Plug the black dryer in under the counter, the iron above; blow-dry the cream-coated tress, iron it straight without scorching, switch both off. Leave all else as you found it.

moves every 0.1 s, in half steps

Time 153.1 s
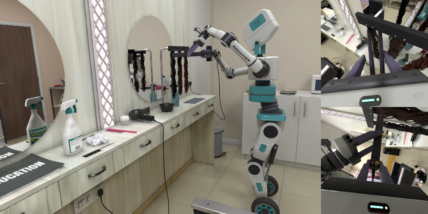C512 R587502735443500418500600500034e671551824 L554505731432572489484500599070e621481671

R458496499 L459498496
R461492500 L462496497
R474484501 L475486498
R492476501 L492476497
R501480502 L502480499
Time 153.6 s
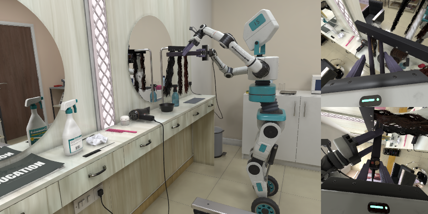C512 R579499734443500418500600500034e666548819 L546502730432572489484500599070e621482675

R502490504
hold
hold
hold
hold
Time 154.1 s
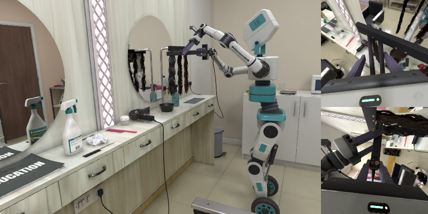C512 R579498735443500418500600500034e666547819 L547501731431572489484500599070e621482675

hold
hold
hold
L500500500500500500460
L499500498500500500460
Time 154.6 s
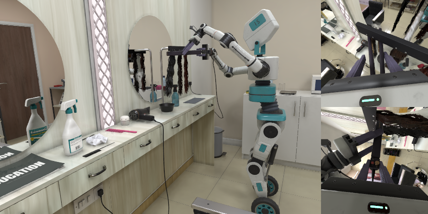C512 R579498735443500418500600500034e666547819 L547501731431572489484500599070e621482675

L501500497500498500460
L502500499500498500460
L502500499500500500490
L503498501500500500490
L502498499500500500490
